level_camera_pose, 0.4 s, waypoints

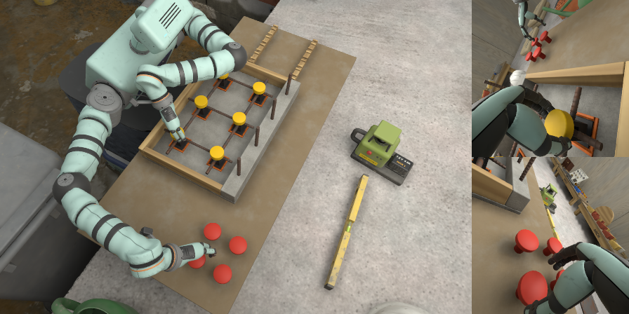R -109 944 196, 0 100 0, 96 0 28, 68, tips 13 -1 105, 18 80 106, 3 80 106. L -191 935 589, 10 99 11, -52 -5 85, 39, tips 14 -12 104, 17 -64 105, 4 -63 105. Base. Camera 1217, 0 88 47, 100 0 0
R473736299500600500596500528068t500500500i500500500m500500500 L452734397510599511448495585039t500500500i500500500m500500500 B500500500

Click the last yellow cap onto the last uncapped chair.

Rm500501500 L452734397510599511448496585039t500501500i500499500m500499500
